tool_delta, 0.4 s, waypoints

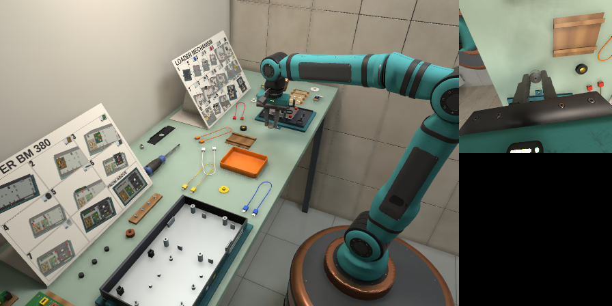R 157 688 1128, 0 100 0, -94 0 33, 23. Base. Camera 1613, 0 59 81, 100 0 0

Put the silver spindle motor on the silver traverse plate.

R415484476500500432494
